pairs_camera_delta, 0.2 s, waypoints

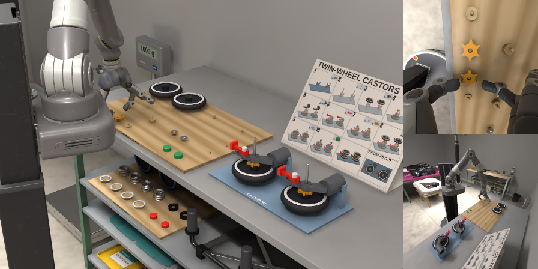R -297 -80 2103, 5 88 48, 77 -34 54, 43, tips 0 -34 158, 30 123 159, 0 32 160, -30 124 157. Base. Camera 907, 0 -90 -44

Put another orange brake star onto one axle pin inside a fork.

position x=+1 y=+2 z=+1 rotation rx=+0.1 ry=-0.1 rz=+0.1 grip=+1 thumb thumb_x=+0 thumb_y=+0 thumb_z=+0 index index_x=+0 index_y=+2 index_z=-2 middle middle_x=+0 middle_y=+0 middle_z=+0 ring ring_x=+0 ring_y=-1 ring_z=+0 | base forward=+0 left=+0 turn_left=+0.0
